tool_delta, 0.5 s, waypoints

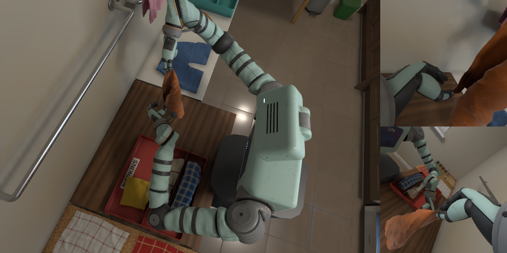R -23 642 485, -2 100 -8, -32 -8 -94, 0, tips 13 34 105, 17 40 105, 5 37 105. L -61 845 436, 31 50 81, 95 -8 -31, 24, tips 13 -23 104, 18 -60 105, 3 -61 105. Base. Camera 1024, 8 92 37, 100 -8 0

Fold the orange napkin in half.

R500500500500500500500t501521491i499486493m499494497 L494500514501504501502t500503500i500501500m500501500 B500500500
